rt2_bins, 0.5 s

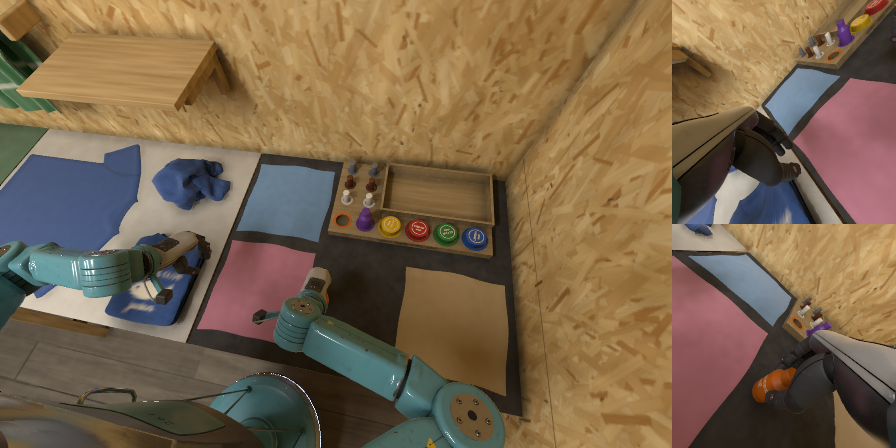R 429 -212 57, 0 0 -100, 100 -8 0, 29, tips 15 22 124, 21 66 126, 4 66 126. L 436 72 128, 0 0 -100, -99 14 0, 23, tips 15 -28 124, 21 -66 125, 4 -66 126. Base. Camera 248 -334 781, 46 14 -88, 19 -98 -6

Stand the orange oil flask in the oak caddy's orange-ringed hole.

0 144 128 165 128 128 132 219 128 128 128 128 128 128 128 128 128 128 128 128 128 128 128 194 128 128 128 128 128 128 128 128 128 128 128 128
